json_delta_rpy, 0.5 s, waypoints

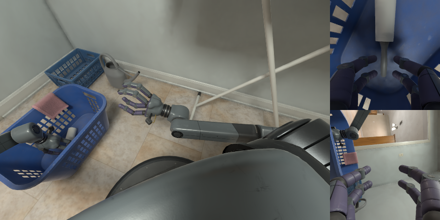R 530 -11 469, 58 77 25, -8 -25 96, 71, tips 22 -45 175, 22 45 176, -22 45 176, -22 -45 176. L 622 468 70, 2 0 -100, -26 -97 0, 41, tips 22 30 176, 22 -30 176, -22 -30 175, -22 30 176. Camera 116 -28 913, 52 -22 -83, -40 -92 0

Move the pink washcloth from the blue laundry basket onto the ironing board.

{"right": {"thumb": {"thumb_x": 0.0, "thumb_y": -0.2, "thumb_z": 0.0}, "index": {"index_x": 0.0, "index_y": 0.5, "index_z": 0.0}, "middle": {"middle_x": 0.0, "middle_y": 0.4, "middle_z": 0.0}, "ring": {"ring_x": 0.0, "ring_y": -0.4, "ring_z": 0.0}}, "left": {"position": {"x": 76.3, "y": -46.9, "z": 72.8}, "rotation": {"roll": 0.5, "pitch": -20.9, "yaw": 25.8}, "grip": 0.29, "thumb": {"thumb_x": 0.0, "thumb_y": 2.0, "thumb_z": 0.0}, "index": {"index_x": 0.0, "index_y": -2.0, "index_z": 0.0}, "middle": {"middle_x": 0.0, "middle_y": -2.9, "middle_z": 1.0}, "ring": {"ring_x": 0.0, "ring_y": 2.0, "ring_z": 0.0}}}
